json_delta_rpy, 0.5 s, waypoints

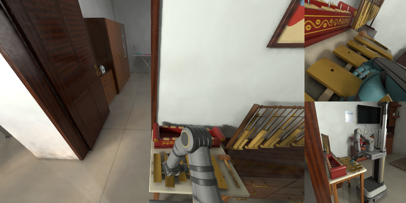R 388 -25 22, 36 0 -93, 3 -100 1, 48, tips 13 9 104, 18 70 105, 4 70 106. Base. Camera 29 163 818, 84 4 -55, 4 -100 0

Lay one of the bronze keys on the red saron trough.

{"arm": {"position": {"x": 0.9, "y": 0.3, "z": 28.5}, "grip": 0.37, "thumb": {"thumb_x": 2.9, "thumb_y": 38.6, "thumb_z": -11.9}, "index": {"index_x": -1.0, "index_y": -26.8, "index_z": -6.1}, "middle": {"middle_x": -0.2, "middle_y": -15.2, "middle_z": -4.3}}, "base": {"forward": 0.2, "left": -0.1, "turn_left": 0.0}}
